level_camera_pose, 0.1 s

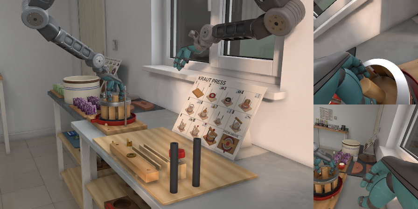R 100 154 1450, -45 89 6, -28 -20 94, 20, tips 15 29 124, 23 64 125, 6 64 126, -10 40 66. L -212 324 1559, -1 100 1, -68 0 -73, 47, tips 15 -16 124, 24 -78 126, 6 -77 125, -10 -40 65. Base. Camera 466, 0 22 97, 100 0 0
R525538612455589506472480594020t500500500i500500500m500500500r500500500 L447581640499600501432500427047t500500500i500500500m500500500r500500500 B500500500

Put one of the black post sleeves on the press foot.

Ri500499500 L447579640499600501432500427046t500501500r500500501
